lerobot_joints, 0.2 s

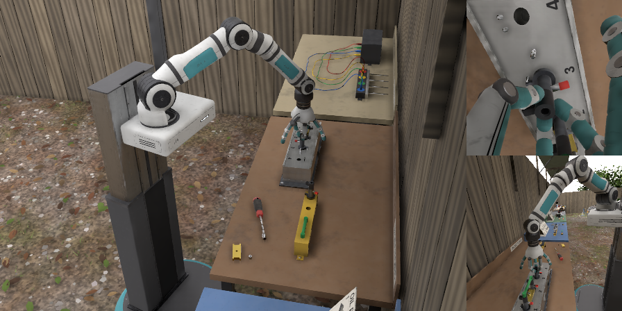R joints -57 58 80 3 41 -70, 397 528 152, -2 3 -100, -57 82 3, 15, tips 0 -14 145, 89 -29 145, 9 13 147, -9 13 147, -89 -29 145. Torso joints 900. Base. Camera 1183 -1250 1346, -45 70 -55, 85 52 -5
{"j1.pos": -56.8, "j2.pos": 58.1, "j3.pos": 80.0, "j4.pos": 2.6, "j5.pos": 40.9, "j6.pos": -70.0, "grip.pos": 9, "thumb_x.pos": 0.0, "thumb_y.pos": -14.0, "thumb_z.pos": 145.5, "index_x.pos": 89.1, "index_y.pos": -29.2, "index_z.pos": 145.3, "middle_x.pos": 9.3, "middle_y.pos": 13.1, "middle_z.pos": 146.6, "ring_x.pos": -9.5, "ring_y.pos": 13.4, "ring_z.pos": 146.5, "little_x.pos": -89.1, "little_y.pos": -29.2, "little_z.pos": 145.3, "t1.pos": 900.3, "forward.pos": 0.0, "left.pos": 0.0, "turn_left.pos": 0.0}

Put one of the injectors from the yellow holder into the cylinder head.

{"j1.pos": -56.7, "j2.pos": 58.4, "j3.pos": 80.1, "j4.pos": 2.6, "j5.pos": 40.5, "j6.pos": -70.0, "grip.pos": 0, "thumb_x.pos": 0.0, "thumb_y.pos": 8.0, "thumb_z.pos": 130.5, "index_x.pos": 89.0, "index_y.pos": -29.2, "index_z.pos": 145.3, "middle_x.pos": -5.5, "middle_y.pos": -5.0, "middle_z.pos": 132.5, "ring_x.pos": 5.2, "ring_y.pos": -4.8, "ring_z.pos": 131.5, "little_x.pos": -89.0, "little_y.pos": -29.2, "little_z.pos": 145.3, "t1.pos": 900.4, "forward.pos": 0.0, "left.pos": -0.2, "turn_left.pos": 0.0}
